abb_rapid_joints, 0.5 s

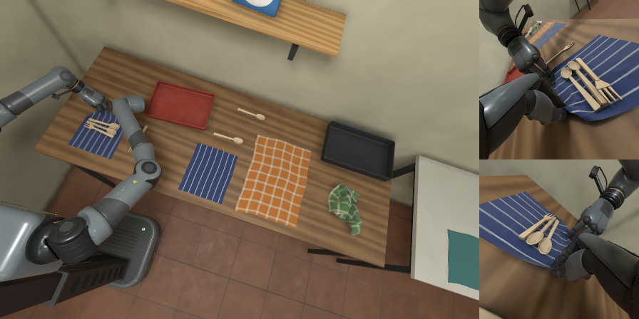R joints 57 29 -58 69 90 -57 -47, 629 -6 23, 1 0 -100, 10 100 1, 0, tips 16 41 124, 24 51 125, 6 44 123, -14 43 56. L joints 57 32 -48 54 98 -74 -76, 647 128 23, 0 -1 -100, 9 100 -1, 0, tips 16 -36 125, 24 -51 125, 6 -49 125, -14 -43 56. Torso joints 705. Base. Camera 168 -585 1146, 35 -2 -94, 24 -96 11
T_ROB_R: MoveAbsJ [57.4,29.2,-58.3,69.3,89.6,-57.4,-47.5], vmax, fine, tool0;
T_ROB_R: g_MoveTo 0.0;
T_ROB_R: Set_thumb [16.3,41.2,123.8];
T_ROB_R: Set_index [23.8,51.3,125.2];
T_ROB_R: Set_middle [5.6,43.9,123.0];
T_ROB_R: Set_ring [-13.6,42.7,56.2];
T_ROB_L: MoveAbsJ [57.1,32.0,-48.4,54.3,98.1,-74.4,-75.7], vmax, fine, tool0;
T_ROB_L: g_MoveTo 0.0;
T_ROB_L: Set_thumb [16.3,-36.3,124.5];
T_ROB_L: Set_index [23.8,-50.9,125.1];
T_ROB_L: Set_middle [5.6,-48.9,124.9];
T_ROB_L: Set_ring [-13.6,-42.8,56.2];
Set_torso [705.5];
Set_base [0.0,0.0,0.0];

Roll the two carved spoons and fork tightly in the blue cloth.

T_ROB_R: MoveAbsJ [57.3,29.4,-57.8,68.8,90.2,-57.8,-48.1], vmax, fine, tool0;
T_ROB_R: Set_thumb [17.3,42.2,121.8];
T_ROB_R: Set_index [24.8,57.3,126.2];
T_ROB_R: Set_middle [5.6,56.9,125.0];
T_ROB_R: Set_ring [-13.6,41.7,61.2];
T_ROB_L: MoveAbsJ [57.1,32.2,-48.2,53.9,98.2,-74.6,-76.3], vmax, fine, tool0;
T_ROB_L: Set_thumb [17.3,-36.2,122.5];
T_ROB_L: Set_index [24.8,-59.9,126.1];
T_ROB_L: Set_middle [5.6,-58.9,123.9];
T_ROB_L: Set_ring [-13.6,-41.8,61.2];
